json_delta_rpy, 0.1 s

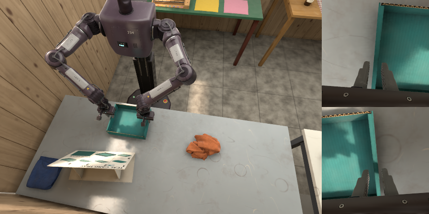R 451 -127 86, 0 0 -100, -1 -100 0, 24. L 449 143 86, 0 1 -100, 0 -100 -1, 22. Base. Camera 924 356 1231, -46 -10 -88, -17 99 -3

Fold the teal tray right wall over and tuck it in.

{"right": {"position": {"x": 0.1, "y": 0.1, "z": 0.7}, "grip": 0.18}, "left": {"position": {"x": -0.1, "y": 0.1, "z": 1.0}, "grip": 0.18}}
